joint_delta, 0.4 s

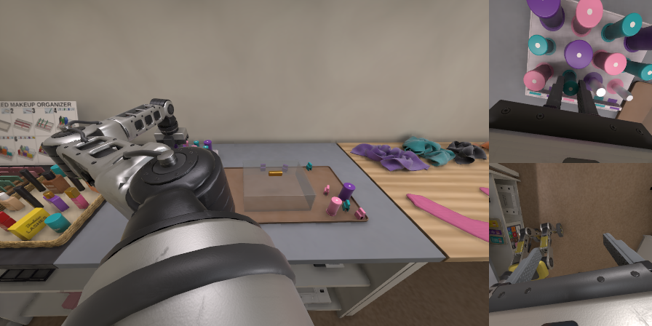R joints 18 137 1 97 138 -103 6, 281 -412 1223, 0 0 -100, 0 -100 0, 110. L joints 99 135 -95 75 82 -82 12, -9 735 896, 4 14 -99, 95 -31 0, 24. Torso joints 385. Base. Head 71 36. Camera 68 83 1275, 26 77 -58, 95 -32 0

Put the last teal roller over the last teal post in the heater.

L501496496493502498498515 B500500500
